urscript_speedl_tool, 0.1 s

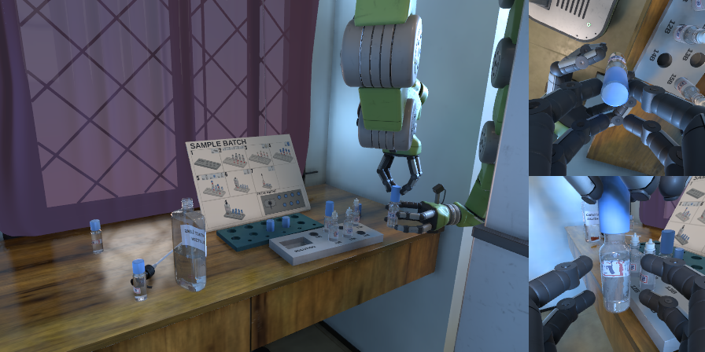R 367 356 933, -99 0 -15, -15 0 99, 42, tips 18 -29 147, 18 29 147, -18 29 146, -18 -29 147. L 371 273 947, 0 100 0, -79 0 62, 21, tips 18 17 147, 18 -20 147, -18 -14 146, -18 14 146. Base. Camera 1206, 0 25 97, 100 -1 0

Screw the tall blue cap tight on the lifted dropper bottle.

speedl(in_tool([0.000, 0.000, 0.000, 0.00, 0.00, 0.00]), a=5) # right
rq_move(171) # right
set_thumb([0.000, 0.000, 0.000]) # right
set_index([0.000, 0.000, 0.000]) # right
set_middle([0.000, 0.000, 0.000]) # right
set_ring([0.000, 0.000, 0.000]) # right
speedl(in_tool([0.001, 0.007, -0.001, 0.00, 0.01, -0.22]), a=5) # left
rq_move(245) # left
set_thumb([0.000, 0.000, 0.000]) # left
set_index([0.000, 0.010, -0.005]) # left
set_middle([0.000, 0.000, 0.000]) # left
set_ring([0.000, 0.000, 0.000]) # left
set_base([0.000, 0.000, 0.00])
